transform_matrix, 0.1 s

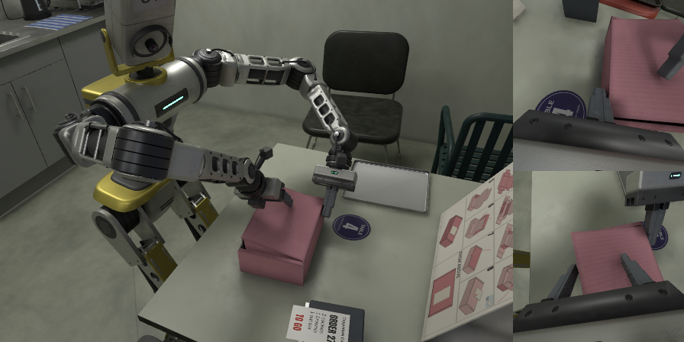R 357 53 851, 8 59 -80, 97 13 19, 78. L 482 114 811, 10 -74 -67, -99 -13 0, 0. Base. Camera 762 -648 1521, -44 69 -58, 86 51 -6
right matrix: -0.216 0.973 0.077 0.357 0.797 0.130 0.590 0.053 0.564 0.189 -0.804 0.851; gripper: 0.078
left matrix: 0.083 -0.992 0.095 0.482 -0.663 -0.127 -0.738 0.114 0.744 -0.002 -0.668 0.811; gripper: 0.000
base: 0.000 0.000 0.000

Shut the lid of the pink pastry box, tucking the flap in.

right matrix: -0.144 0.989 -0.010 0.356 0.807 0.124 0.577 0.053 0.573 0.075 -0.816 0.847; gripper: 0.082
left matrix: 0.084 -0.992 0.096 0.482 -0.663 -0.127 -0.738 0.115 0.744 -0.002 -0.668 0.812
